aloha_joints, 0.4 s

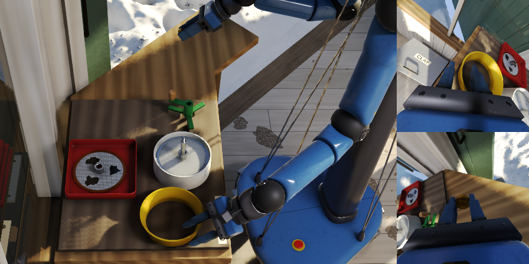R joints 6 -24 130 1 -55 -162, 456 -250 163, 78 -7 -62, -28 -93 -26, 31. L joints 32 2 92 36 -53 156, 572 400 87, 80 -5 -60, 17 -94 31, 38. Torso joints 769. Camera 831 1218 1507, -19 -61 -77, -97 23 6
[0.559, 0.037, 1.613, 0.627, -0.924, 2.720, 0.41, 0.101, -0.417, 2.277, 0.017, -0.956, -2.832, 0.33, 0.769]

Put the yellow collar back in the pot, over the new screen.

[0.521, 0.079, 1.477, 0.647, -0.825, 2.687, 0.30, 0.101, -0.418, 2.279, 0.017, -0.955, -2.832, 0.00, 0.769]
